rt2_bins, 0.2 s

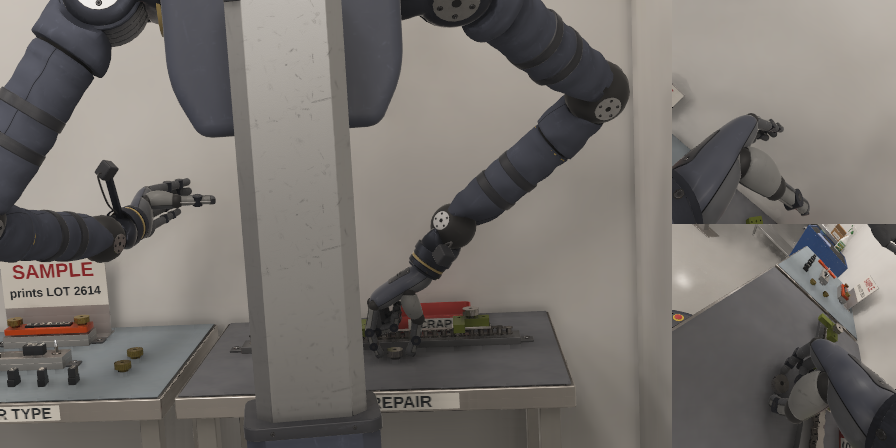R 332 -149 16, 0 0 -100, 13 99 0, 21, tips 15 22 124, 16 72 125, 7 44 67, -10 41 59, -22 41 53. L 456 158 278, 39 -92 6, -91 -40 -11, 96, tips 15 12 123, 21 -106 124, 4 -106 125, -13 -107 122, -28 -104 102. Camera -1419 22 527, 98 -5 -17, -6 -100 -6

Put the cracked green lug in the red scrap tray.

0 128 128 131 128 128 128 181 128 124 128 128 133 128 127 127 131 128 128 131 128 128 130 128 128 128 128 128 128 0 128 128 128 128 128 128 128 128 128 128 128 128 128 128 128
